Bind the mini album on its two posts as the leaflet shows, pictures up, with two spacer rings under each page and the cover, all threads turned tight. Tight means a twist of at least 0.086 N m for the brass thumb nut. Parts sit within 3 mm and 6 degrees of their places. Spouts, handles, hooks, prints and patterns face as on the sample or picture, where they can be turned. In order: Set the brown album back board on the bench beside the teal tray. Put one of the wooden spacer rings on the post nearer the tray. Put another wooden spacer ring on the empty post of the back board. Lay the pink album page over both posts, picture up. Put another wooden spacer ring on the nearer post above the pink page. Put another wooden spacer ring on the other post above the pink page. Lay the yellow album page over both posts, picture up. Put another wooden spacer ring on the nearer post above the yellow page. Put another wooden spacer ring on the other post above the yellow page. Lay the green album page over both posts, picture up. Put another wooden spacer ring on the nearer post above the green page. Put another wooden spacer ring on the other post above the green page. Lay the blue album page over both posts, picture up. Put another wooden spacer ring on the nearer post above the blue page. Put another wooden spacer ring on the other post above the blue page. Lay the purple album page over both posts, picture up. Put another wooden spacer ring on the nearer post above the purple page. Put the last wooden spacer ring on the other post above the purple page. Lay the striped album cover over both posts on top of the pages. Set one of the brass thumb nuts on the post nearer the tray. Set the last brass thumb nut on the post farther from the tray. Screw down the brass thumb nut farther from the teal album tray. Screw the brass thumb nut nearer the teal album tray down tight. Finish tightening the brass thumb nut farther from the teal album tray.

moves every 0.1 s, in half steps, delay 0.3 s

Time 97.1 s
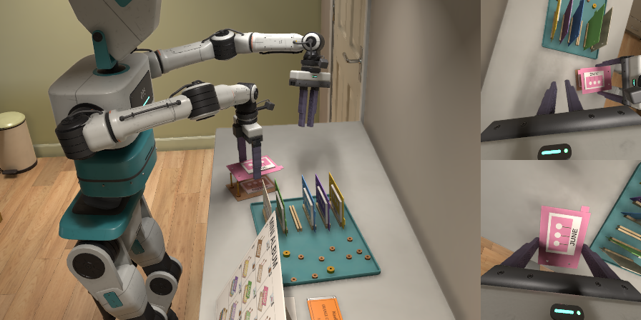C529 R494721623500600500538500407109e467631557 L542692639488594469412475460022e479633681

R500514500
R500514500
hold
hold
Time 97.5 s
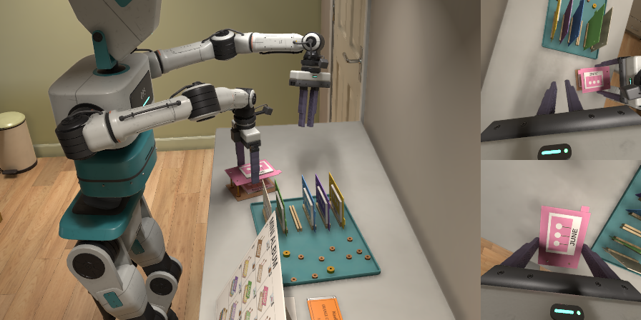C529 R493725622500600501537501407109e467631556 L542692639488594469412475460022e479633681

R500500500
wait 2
R500504500
R500510500
R500518500
R500524500
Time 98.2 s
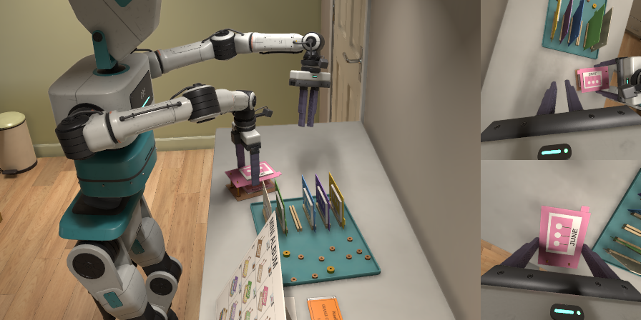C529 R493726622500600501537501407109e468632556 L542692639488594469412475460022e479633681

R500528502
R500530502
R500528500e502526500
R500522498e504528496
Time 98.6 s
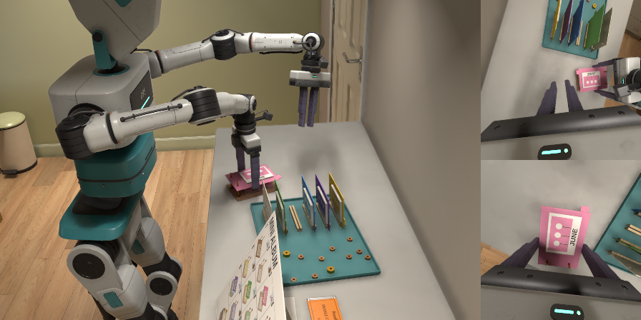C529 R493730622500600501537501407109e468635557 L542692639488594469412475460022e479633681

R500516498e502518496
R500510500500500500514e500510500
Le498494500
hold
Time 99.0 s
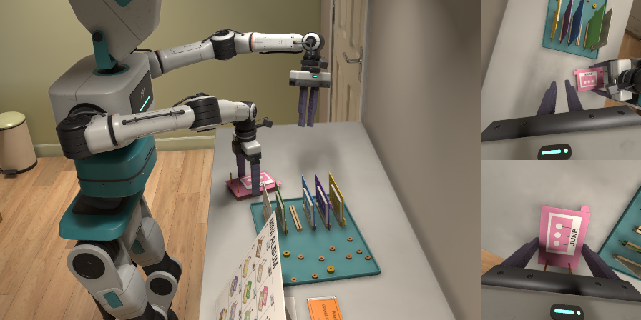C529 R493736622500600501538501407109e468640557 L542692639488594469412475460022e479633681

hold
hold
hold
R500498500
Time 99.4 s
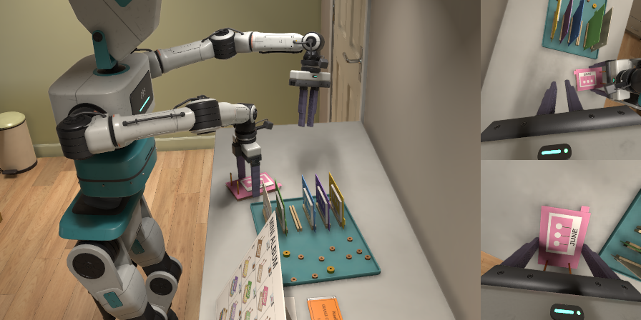C529 R493737622500600500537501407109e468641557 L542692639488594469412475460022e478632681

R500484500
R500466500500500500460
R502442500500500500460
R500422498500502500460
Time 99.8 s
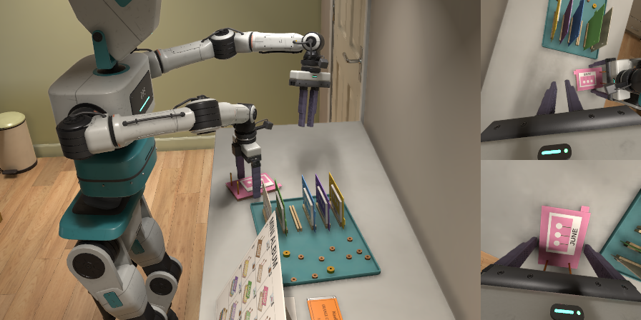C529 R493737622500600501538501407123e468641557 L542692639488594469412475460022e479632681

R503410488500506500460
R503406475500510500460
R506406461500518500460
R511408451498524502472
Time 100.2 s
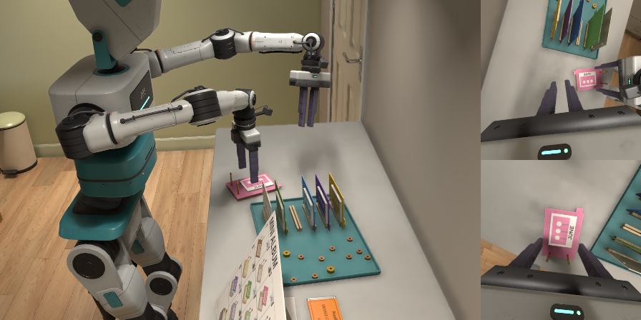C529 R493722622500600501536501407081e468634555 L542692639488594469412475460022e479632681

R512414440498528502500
R513418432500532500500
R514426426500534500500e481450438
R516434422500536502500
